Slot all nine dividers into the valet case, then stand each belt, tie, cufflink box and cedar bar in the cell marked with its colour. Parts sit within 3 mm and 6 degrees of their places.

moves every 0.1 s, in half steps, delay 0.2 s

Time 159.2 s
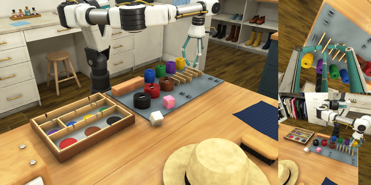C529 R571618531499600500425499434024t500482700i516509700m484509700e495548482

hold
hold
hold
hold
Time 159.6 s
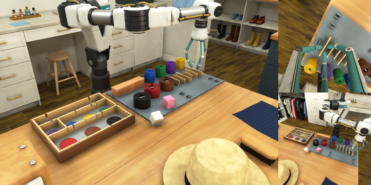C529 R575622533500600500425500434024t500482700i516509700m484509700e499550487

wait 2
R500512503
R499524504
R499534504
R499530504
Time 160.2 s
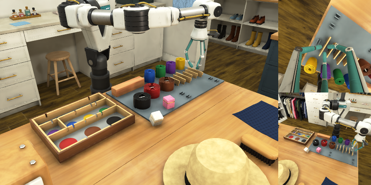C529 R575622533500600500425500434024t500482700i516509700m484509700e499551487

R499520502
R499508502
hold
hold
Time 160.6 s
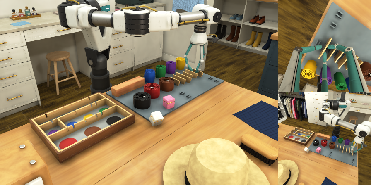C529 R575627533500600500425500434024t500482700i516509700m484509700e499554487

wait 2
Rt500511499i496497500m504498500
Rt500514497
Rt500515497
Rt500515496i498499500m502499500
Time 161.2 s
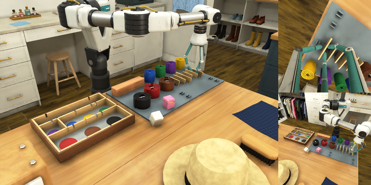C529 R575628533500600500425500434020t500485700i515509700m485509700e499554487

Rt500515495i497498499m503497499
Rt500517493i496494498m504493498
Rt500519492i495491497m505490497
Rt500519492i494487496m506486496
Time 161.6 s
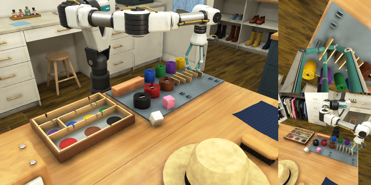C529 R575628533500600500425500434011t500497698i512510701m487510700e499554487

Ri494484495m506483495
Rt500519491i494482494m507480494
hold
hold
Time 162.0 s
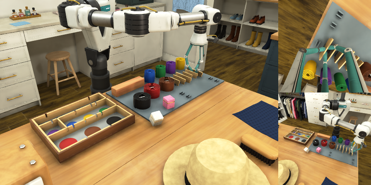C529 R575628533500600500425500434009t500498698i512509700m488509700e499554487

hold
R499474504
R497450500
R483428486
R463424467
